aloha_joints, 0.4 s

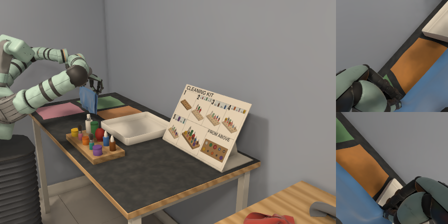R joints 129 61 -83 109 110 -96 107, 564 -85 994, 0 0 -100, 100 0 0, 0, tips 12 38 102, 18 43 105, 4 44 104. L joints 128 66 -82 111 110 -96 105, 563 112 993, 0 0 -100, -100 0 0, 0, tips 11 -35 103, 18 -40 105, 3 -43 103. Torso joints 110. Base. Camera -101 -1718 1461, 54 78 -32, 82 -57 0
[2.229, 1.153, -1.430, 1.946, 1.914, -1.680, 1.832, 0.00, 0.011, -0.035, 0.103, 0.018, -0.040, 0.105, 0.003, -0.043, 0.103, 2.258, 1.073, -1.448, 1.907, 1.918, -1.684, 1.871, 0.00, 0.012, 0.038, 0.102, 0.018, 0.043, 0.105, 0.004, 0.044, 0.104, 0.110, 0.000, 0.000, 0.000]

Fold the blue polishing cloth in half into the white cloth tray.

[2.227, 1.152, -1.429, 1.940, 1.907, -1.678, 1.826, 0.00, 0.017, -0.062, 0.087, 0.014, -0.017, 0.091, 0.004, -0.037, 0.100, 2.253, 1.069, -1.447, 1.895, 1.914, -1.681, 1.860, 0.00, 0.017, 0.063, 0.088, 0.016, 0.021, 0.093, 0.004, 0.036, 0.099, 0.110, 0.000, 0.000, 0.000]
